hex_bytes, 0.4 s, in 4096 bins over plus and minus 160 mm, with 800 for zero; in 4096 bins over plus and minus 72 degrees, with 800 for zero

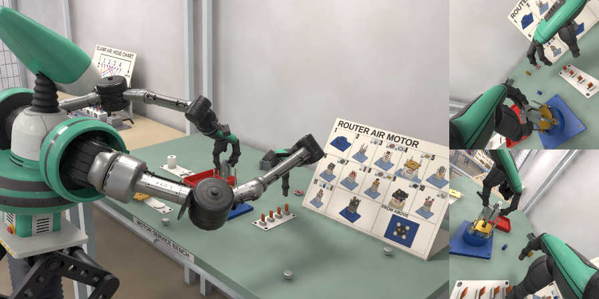R 164 600 1391, -10 95 31, -27 -33 91, 80, tips 15 -12 123, 21 60 125, 4 106 125, -13 107 122, -28 103 103. L 3 571 1434, -8 99 12, -76 2 -64, 33, tips 15 -24 124, 23 -72 125, 6 -72 125, -10 -43 56, -22 -41 51. Base. Camera 722, 0 34 94, 100 -1 0

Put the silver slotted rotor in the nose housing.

80080080080080080029680080080080080080080080080080080080080080080080B7FC844800800800D04800800800800800800800800800800800800800800800800800800
